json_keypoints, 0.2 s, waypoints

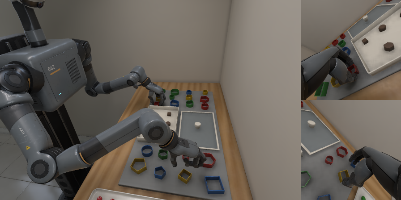R 662 -188 88, -1 0 -100, 97 25 0, 60, tips 17 9 124, 27 84 125, 6 85 125, -13 40 67. L 466 270 34, 0 0 -100, -100 -7 0, 25, tips 17 -23 123, 25 -64 125, 6 -66 124, -13 -40 67. Base. Camera 671 -593 606, -23 82 -53, 97 22 -9
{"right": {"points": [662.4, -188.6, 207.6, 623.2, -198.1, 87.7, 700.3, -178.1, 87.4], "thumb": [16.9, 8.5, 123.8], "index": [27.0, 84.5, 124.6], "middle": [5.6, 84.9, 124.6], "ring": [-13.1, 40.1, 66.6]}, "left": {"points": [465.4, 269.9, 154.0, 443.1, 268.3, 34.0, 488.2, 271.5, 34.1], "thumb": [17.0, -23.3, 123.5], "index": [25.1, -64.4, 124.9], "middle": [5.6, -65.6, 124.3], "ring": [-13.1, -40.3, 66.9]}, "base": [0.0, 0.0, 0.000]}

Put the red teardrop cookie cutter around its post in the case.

{"right": {"points": [662.4, -188.5, 207.7, 623.6, -197.9, 87.8, 699.8, -178.1, 87.5], "thumb": [16.1, 8.6, 123.8], "index": [27.0, 83.1, 124.6], "middle": [5.6, 83.5, 124.6], "ring": [-13.0, 40.1, 65.9]}, "left": {"points": [465.3, 269.9, 154.2, 451.3, 268.9, 34.1, 479.9, 270.9, 34.2], "thumb": [17.9, -36.8, 120.6], "index": [25.1, -58.6, 123.0], "middle": [5.6, -62.2, 122.6], "ring": [-13.1, -40.3, 64.5]}, "base": [-0.1, 0.0, 0.000]}
